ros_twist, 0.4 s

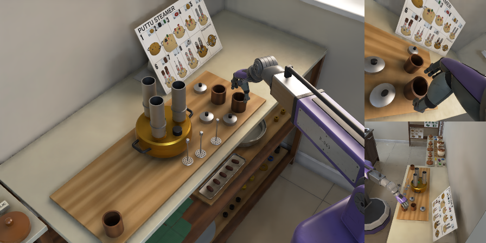R 750 -74 93, 0 0 -100, 100 -9 0, 72, tips 15 4 122, 21 91 122, 4 92 123, -12 92 119, -28 91 103. Base. Camera -201 689 1148, 62 -33 -71, -48 -88 -1

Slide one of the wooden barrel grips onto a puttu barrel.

twist: {linear: {x: 0.001, y: 0.001, z: -0.020}, angular: {x: 0.00, y: 0.00, z: 0.00}}
gripper: {position: 0.073}
thumb: {thumb_x: 0.000, thumb_y: 0.000, thumb_z: 0.000}
index: {index_x: 0.000, index_y: 0.000, index_z: 0.000}
middle: {middle_x: 0.000, middle_y: 0.000, middle_z: 0.000}
ring: {ring_x: 0.000, ring_y: 0.000, ring_z: 0.000}
little: {little_x: 0.000, little_y: 0.000, little_z: 0.000}
cmd_vel: {linear: {x: 0.000, y: 0.000}, angular: {z: 0.000}}
